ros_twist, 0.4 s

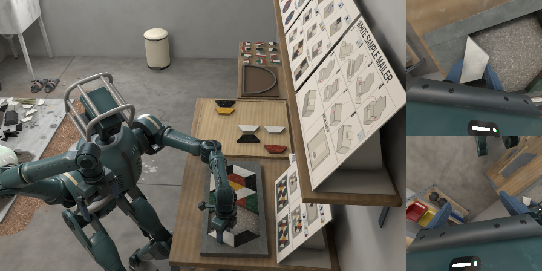R 320 -266 1161, 0 0 -100, 0 100 0, 110. L 570 54 877, 0 0 -100, -8 100 0, 48. Base. Camera 1140 -766 2130, -49 62 -61, 79 61 -3

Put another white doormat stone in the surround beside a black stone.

right_twist: {linear: {x: 0.000, y: 0.000, z: 0.000}, angular: {x: 0.00, y: 0.00, z: 0.00}}
right_gripper: {position: 0.110}
left_twist: {linear: {x: 0.000, y: 0.001, z: -0.002}, angular: {x: 0.00, y: 0.00, z: 0.00}}
left_gripper: {position: 0.063}
cmd_vel: {linear: {x: 0.000, y: 0.000}, angular: {z: 0.000}}
